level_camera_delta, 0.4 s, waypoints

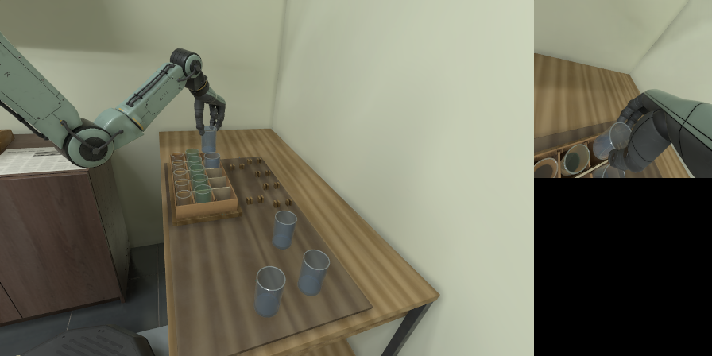R -182 345 925, 0 100 0, 45 0 89, 52, tips 19 19 149, 31 89 150, 8 90 150, -13 51 68. Base. Camera 1331, 5 50 86, 99 -10 0

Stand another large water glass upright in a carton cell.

R500512500500500500485t501511499i499496500m500494499r500500500 B500500500
